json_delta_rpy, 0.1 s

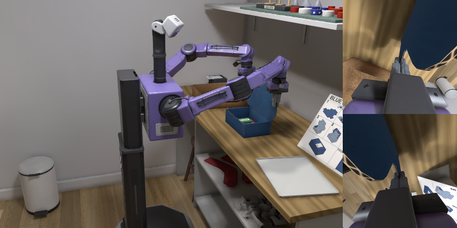R 624 -130 192, 5 10 -99, 99 -15 3, 5. L 613 185 191, 5 -9 -100, -97 -22 -3, 6. Base. Camera -260 -1583 778, 21 91 -37, 97 -23 -1

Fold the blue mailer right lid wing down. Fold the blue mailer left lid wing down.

{"right": {"position": {"x": -3.1, "y": 1.0, "z": 0.0}, "rotation": {"roll": 0.2, "pitch": 0.1, "yaw": -3.9}, "grip": 0.00}, "left": {"position": {"x": -2.4, "y": -1.0, "z": -0.1}, "rotation": {"roll": -0.2, "pitch": 0.3, "yaw": 4.0}, "grip": 0.00}}
